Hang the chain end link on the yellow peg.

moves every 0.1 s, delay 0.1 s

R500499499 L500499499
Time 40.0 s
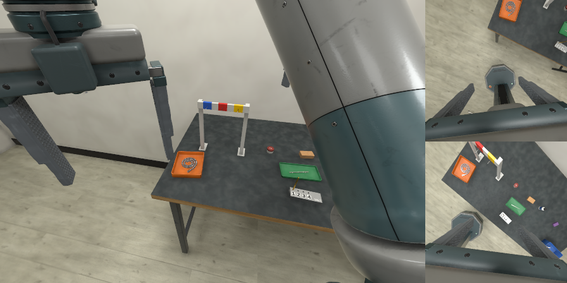C538 R567553385500600500593500536128e512483320 L464553298500600500593500536128e383500281

L499503503500499500500
L499510510501497499493
L498521522501493499500
L496532535502489498493
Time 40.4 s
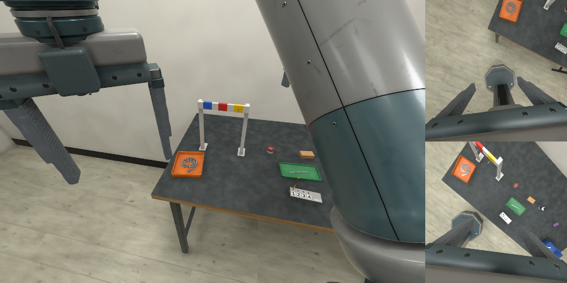C538 R567553385500600500593500536128e513483320 L464555301501600500592499538121e382502282

L495542547502485498500e494529517
L494550554503483497493e494533518
L494554558503481497500e495536519
R500499498 L494556560503481496493e497538520
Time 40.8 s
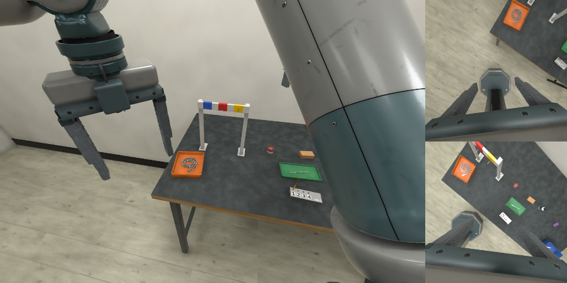C538 R567553385500600500593500536128e513483320 L462570317503600502584496554107e381511287

L495557561503480496500e498539520
L495557562503479495493
L495558561503478495500
L496559561503478495492
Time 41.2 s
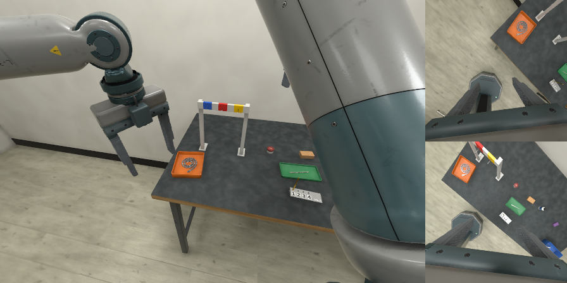C538 R567553385500600500593500536128e513483320 L461588336507600505570492571093e381524293

L496559561503477495500
L496559561503476495491
L497559560503475494500
L498560560503474493490e514541518
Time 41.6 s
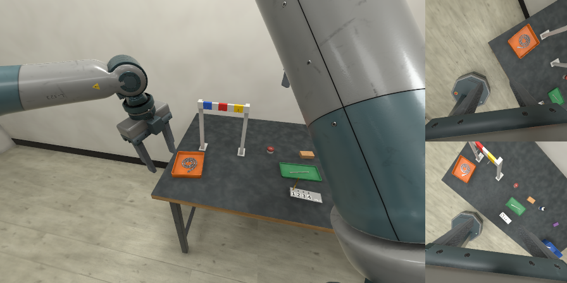C538 R567553385500600500593500536128e513483319 L460606355511599509550487586076e384537300

L498561559503473492500e515543517
L499561559502472492489
L500561558502471491500
L500561558501469490488
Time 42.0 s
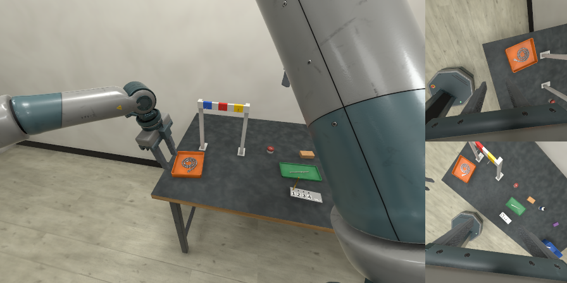C538 R567553385500600500593500536128e513483319 L460623372515598513525484595055e388546303

L502562556501467489500
L503563555500465488485
L505565553499463487500
L508566551499460485500
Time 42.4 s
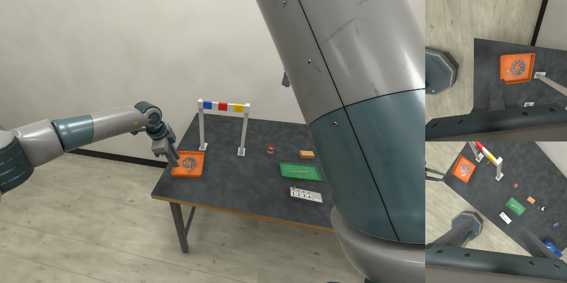C538 R567553385500600500593500536128e513483319 L461645391522596518484485598028e398566309

L510562545498459484500
L511556537498460484500
L510544527498466485500
L509532518498473488500
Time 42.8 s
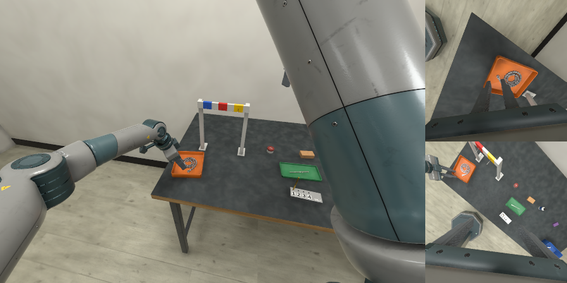C538 R567553385500600500593500536128e512483319 L464663404528592525444495583028e410581311

L506519510499482492500
hold
L501503501
hold
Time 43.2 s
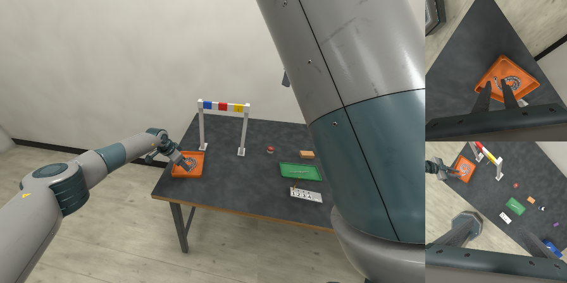C538 R567553385500600500593500536128e512483319 L465668407531591528432500574028e413585311

hold
hold
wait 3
L499497497
hold
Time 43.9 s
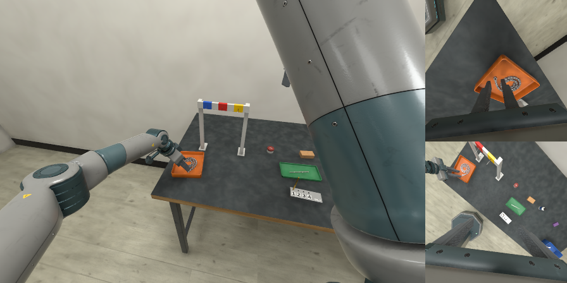C538 R567553385500600500593500536128e513483319 L466669407531591529432500573028e413585311

L499497497
hold
hold
hold
L501503499500500500492
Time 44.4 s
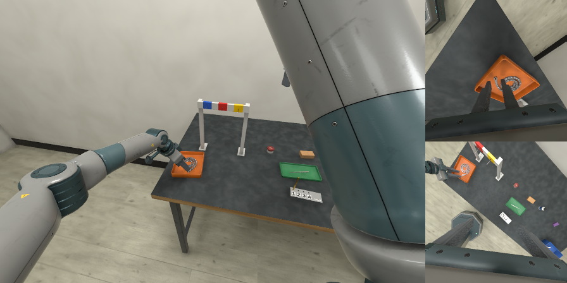C538 R567553385500600500593500536128e513483319 L465668407531591529432500573028e412585311

L504508500
L507514502
L508518504
L507517504
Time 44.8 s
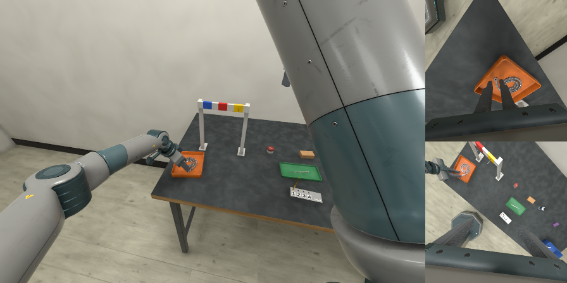C538 R567553385500600500593500536128e513483319 L467671407531591529432500573020e416588311

L505515503
L504509501
L502505500
hold
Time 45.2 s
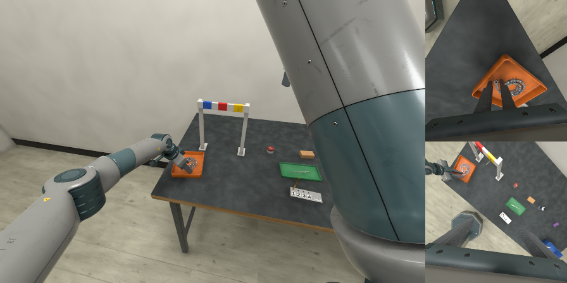C538 R567553385500600500593500536128e512483319 L468676409531591528432500573020e421590312

hold
hold
L499498498500501500480
hold
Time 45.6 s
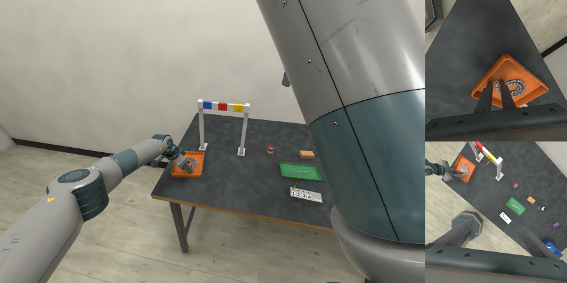C538 R567553385500600500593500536128e512483319 L469677409531591529432500573019e422591312

hold
hold
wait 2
L500490498499497497500
L499480499498493494500
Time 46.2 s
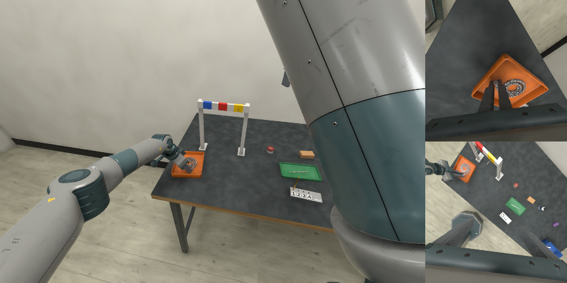C538 R567553385500600500593500536128e512483319 L469677409531591528432500574011e422591312

L499467500495487488500
L498458501492481482500
L499450501489477475500
L499446501487474471500
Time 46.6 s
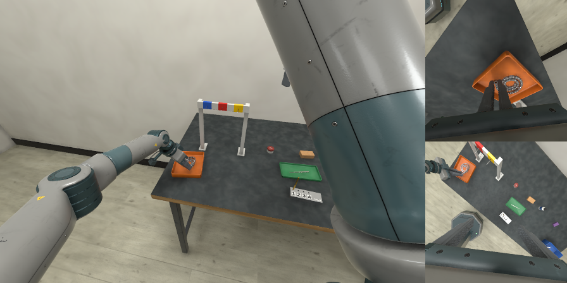C538 R567553385500600500593500536128e512483319 L468667410538588528423513563011e416587311

L500443501486473469500
L500442502486473467500
L500441502486474466500
L500441502486475465500
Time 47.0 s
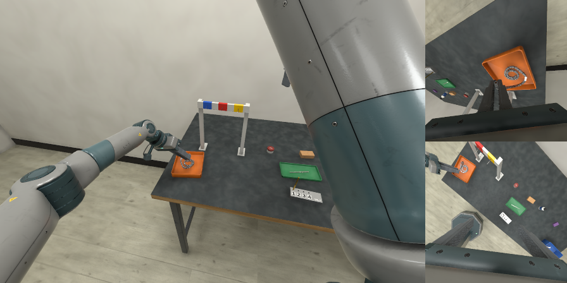C538 R567553385500600500593500536128e513483319 L469651411557576530419547534011e405586309

L500441502485477464500
L500441502484478464500
L501441502484479463500
L502440502484480463500
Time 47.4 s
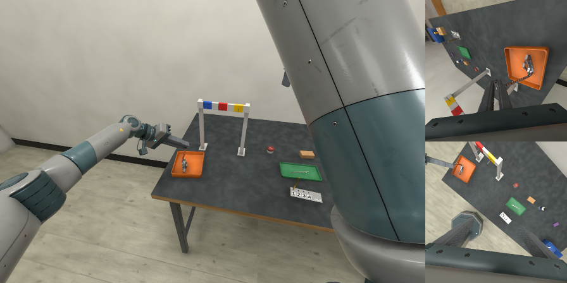C538 R567553385500600500593500536128e513483319 L469633412574557535438578505011e397588305

L504440502483481463500
L504440503482482462500
L506439503481483462500
L507439504481484462500
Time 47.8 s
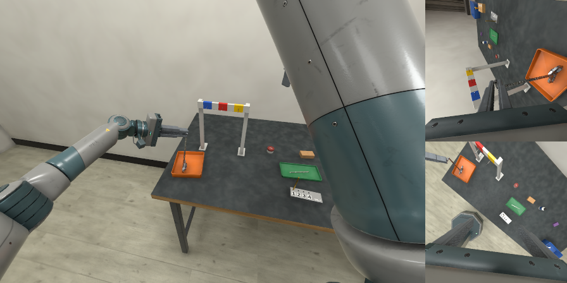C538 R567553385500600500593500536128e513483319 L470615413584532544475594478011e391592300

L510439504480485463500
L511440504479486463500
L515440505477487463500
L519443505476488464500
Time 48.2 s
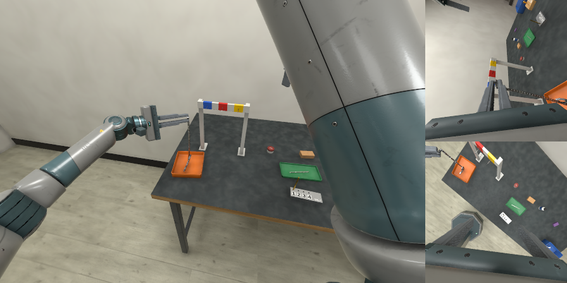C538 R567553385500600500593500536128e513483319 L472598415584512552512590459011e389594298

L525446507474488465500
L532452508473489466500
L540463509472489467500
L547476510471489468500
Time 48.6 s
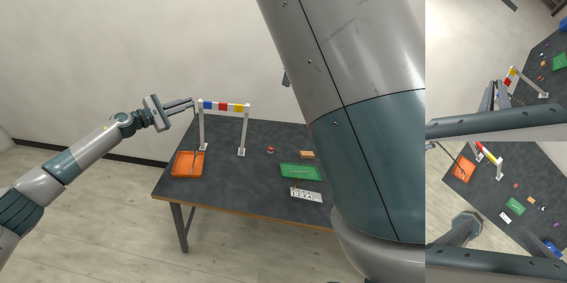C538 R567553385500600500593500536128e513483319 L479582418578497562549564441011e389591299

L550493510470488469500
L551507509468488471500
L549520508467488472500
L547527507466487474500
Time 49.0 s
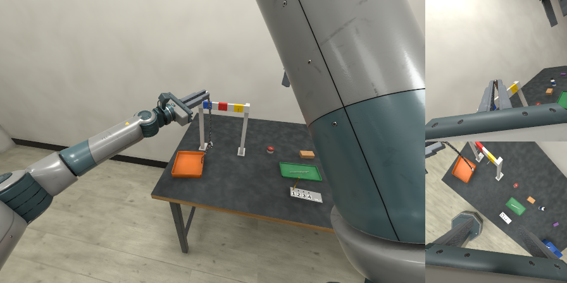C538 R567553385500600500593500536128e513483319 L496578422567494574574517434011e398582307

L544533506465487475500
L541536505464486477500
L539538504463486478500
L537539503464485480500
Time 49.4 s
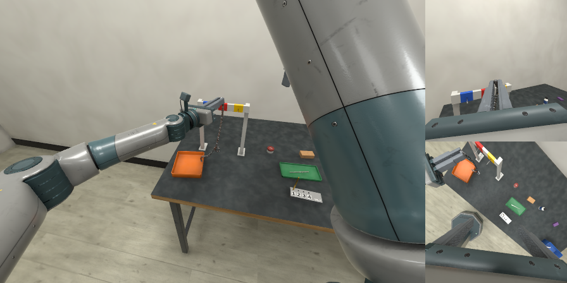C538 R567553385500600500593500536128e512483319 L509587424557505582580477445011e407579311

L536540503466486483500
L534539502471487486500
L529534502478490490500
L522526501486494494500e535500505
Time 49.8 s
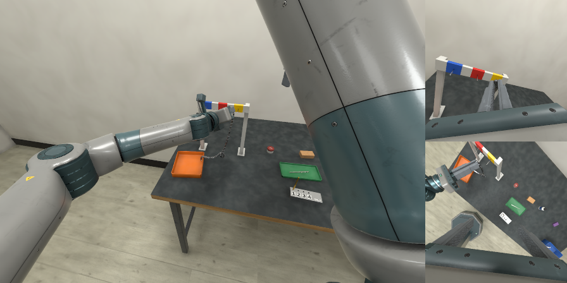C538 R567553385500600500593500536128e512483319 L521601426547527584578443475011e425574316

L513516500e521499502
hold
hold
L500499498
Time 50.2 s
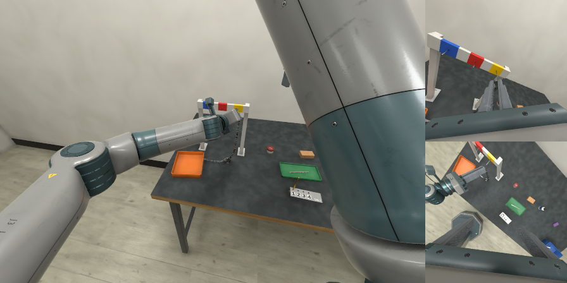C538 R567553385500600500593500536128e512483319 L526607426545533583577438483011e430574316

hold
hold
L501496502
L502494505501499500500
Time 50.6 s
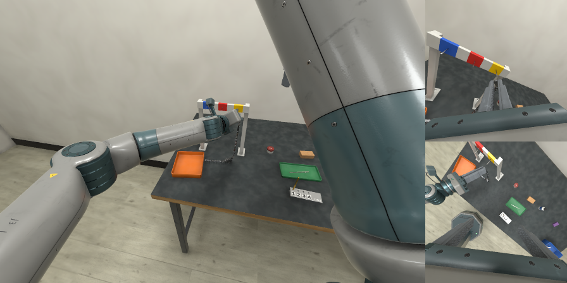C538 R567553385500600500593500536128e512483319 L526607426545533583577438483011e430574317

L503493506
L503494506
L502495506
L501497505
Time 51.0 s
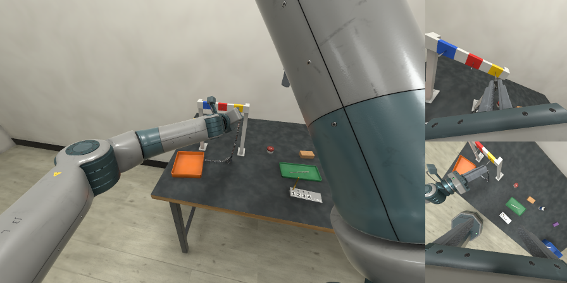C538 R567553385500600500593500536128e512483319 L527606428544533583577438483011e433573317

L500498506
L500498507
L502498509
L502498511500500500500
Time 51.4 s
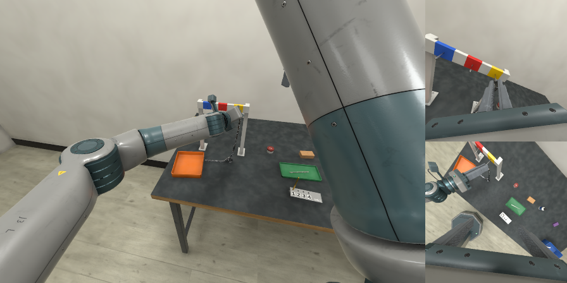C538 R567553385500600500593500536128e512483319 L528605431544533583577438483011e436572317

L503499512
L502498511
L501498507
hold
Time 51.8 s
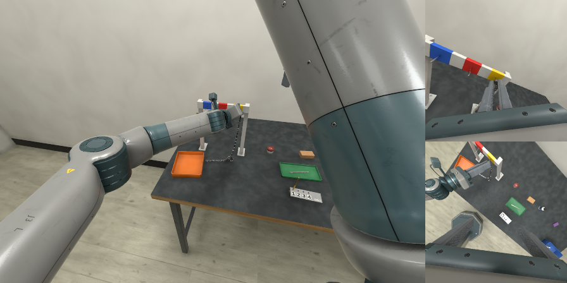C538 R567553385500600500593500536128e512483319 L529605435544533583577438483011e441571317

hold
hold
hold
L500499498500500500529
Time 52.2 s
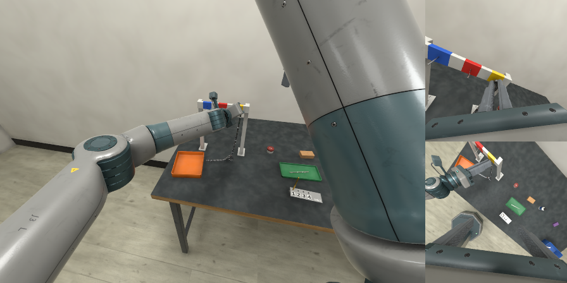C538 R567553385500600500593500536128e512483319 L529605436544533583577438484011e442571317

hold
hold
hold
L499499497
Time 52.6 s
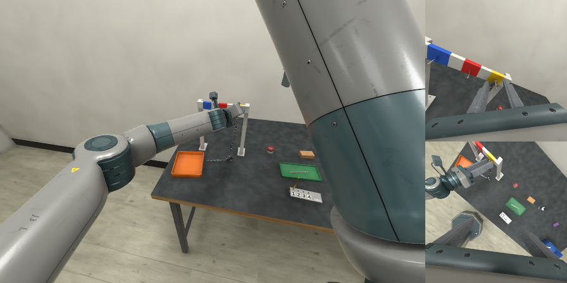C538 R567553385500600500593500536128e512483319 L529605436544533583577438484040e442571317

L498498491
L496497483
L493495470e470504499
L490491460
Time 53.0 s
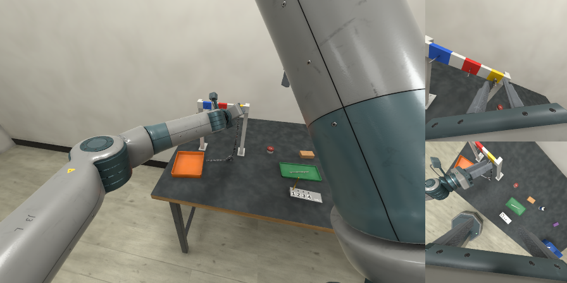C538 R567553385500600500593500536128e512483319 L528605433544533583577439484040e437572317

L490487453
L490484452
L492484459
L493487468e477496497
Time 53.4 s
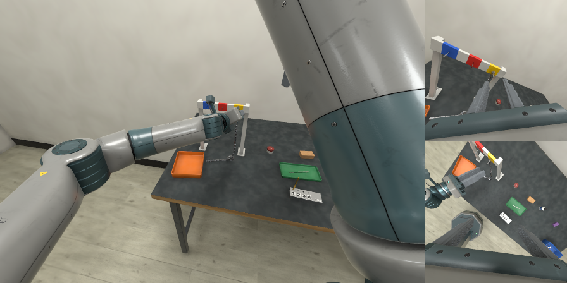C538 R567553385500600500593500536128e512483319 L525601419544533583577438484040e424572316

L496491480
hold
L499497494
L499498497
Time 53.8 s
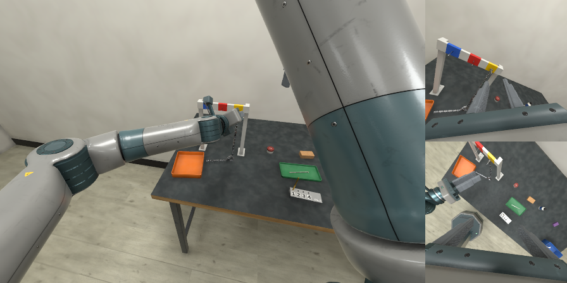C538 R567553385500600500593500536128e512483319 L524599414544533583577438484040e421571316

hold
hold
hold
hold
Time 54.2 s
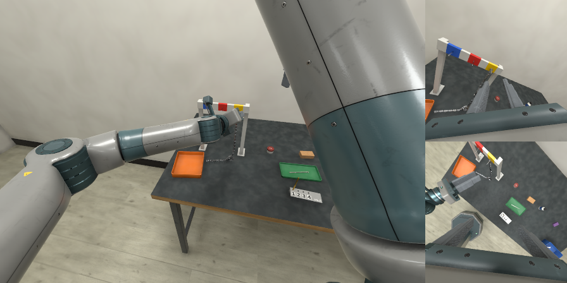C538 R567553385500600500593500536128e512483319 L524599414544533583577438484040e421571316

hold
hold
hold
hold
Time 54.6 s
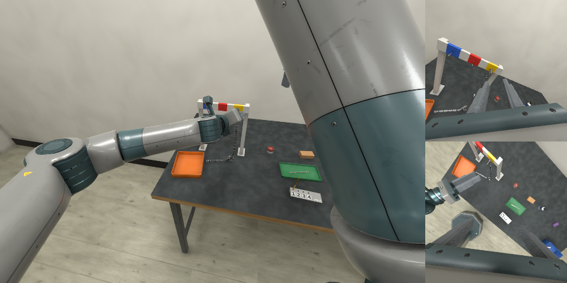C538 R567553385500600500593500536128e512483319 L524599414544533583577438484040e421571316

hold
hold
hold
hold
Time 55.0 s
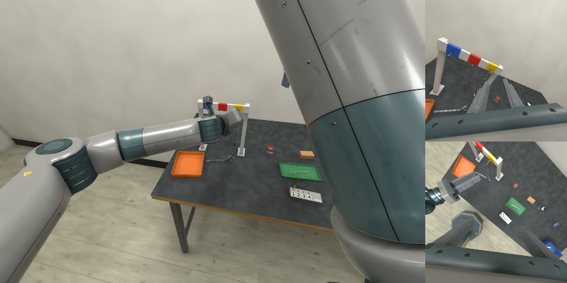C538 R567553385500600500593500536128e512483319 L524599414544533583577438484040e421571316

hold
hold
hold
hold
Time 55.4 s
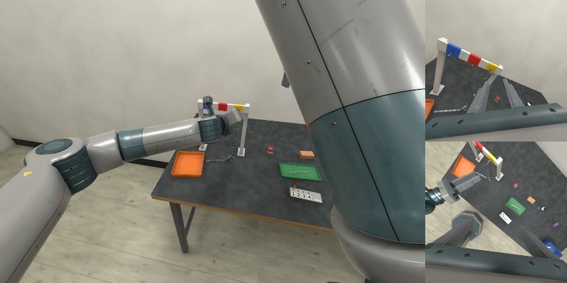C538 R567553385500600500593500536128e512483319 L524599414544533583577438484040e421571316

done
